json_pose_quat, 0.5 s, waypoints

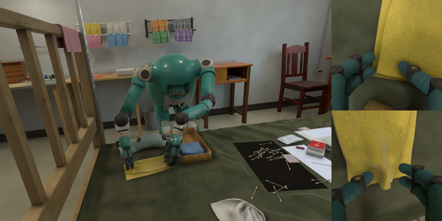R 605 -403 38, 40 4 -92, 91 12 40, 39, tips 0 -29 146, 12 26 147, -12 27 147. L 623 -200 28, 26 -43 -86, -96 -22 -18, 35, tips 0 27 145, 12 -26 147, -12 -25 146. Base. Camera 1448 -365 597, -93 19 -32, 22 97 -6
{"right": {"position": [0.605, -0.403, 0.038], "rotation": [0.139, 0.648, 0.734, 0.150], "gripper": 0.039, "thumb": [0.000, -0.029, 0.146], "index": [0.012, 0.026, 0.147], "middle": [-0.012, 0.027, 0.147]}, "left": {"position": [0.623, -0.200, 0.028], "rotation": [0.084, 0.742, -0.617, 0.247], "gripper": 0.035, "thumb": [0.000, 0.027, 0.145], "index": [0.012, -0.026, 0.147], "middle": [-0.012, -0.025, 0.146]}, "base": [0.000, 0.000, 0.000]}

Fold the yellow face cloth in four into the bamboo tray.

{"right": {"position": [0.617, -0.401, 0.040], "gripper": 0.047, "thumb": [0.000, -0.033, 0.146], "index": [0.012, 0.031, 0.147], "middle": [-0.012, 0.031, 0.147]}, "left": {"position": [0.626, -0.200, 0.028], "gripper": 0.045, "thumb": [0.000, 0.034, 0.145], "index": [0.012, -0.029, 0.147], "middle": [-0.012, -0.030, 0.146]}}
